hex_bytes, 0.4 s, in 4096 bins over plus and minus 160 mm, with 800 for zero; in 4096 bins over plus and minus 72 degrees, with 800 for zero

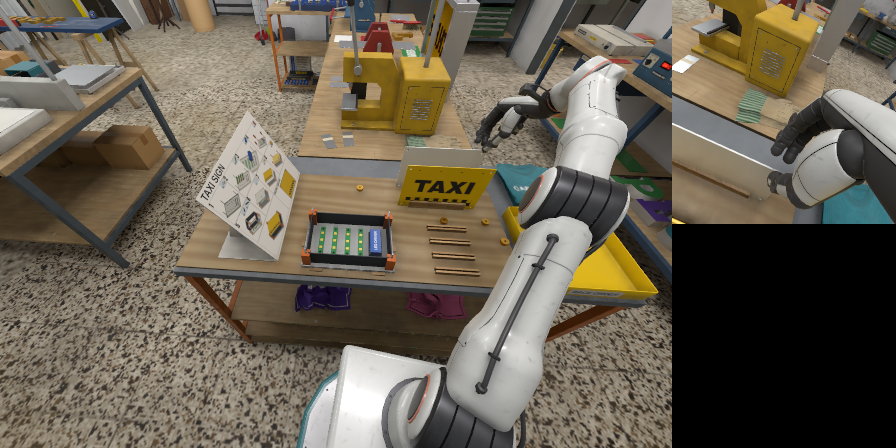R 489 490 740, -26 97 2, 8 0 100, 21, tips 21 45 176, 34 88 178, 9 88 178, -14 58 94, -31 55 84. Base. Head 11 51. Camera 709, 0 78 63, 100 0 0

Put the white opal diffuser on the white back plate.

775808A2D7F88027FCD85800800800800800800800800800800800800800800800800800800800800
